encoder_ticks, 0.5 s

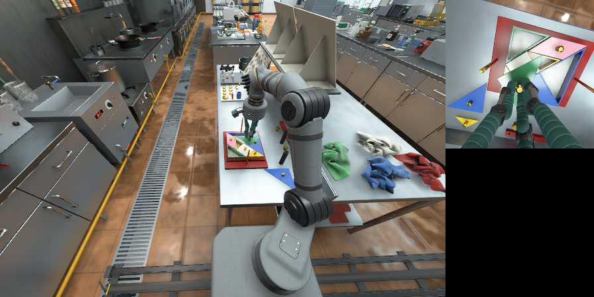R joints 37 -53 28 76 -27 92 22, 567 13 980, 0 -1 -100, 55 83 -1, 15. Torso joints 680. Base. Camera 18 166 1511, 66 -2 -75, -3 -100 0
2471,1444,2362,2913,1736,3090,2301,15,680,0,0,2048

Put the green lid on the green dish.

2481,1315,2435,2964,1797,2932,2941,7,681,0,0,2048
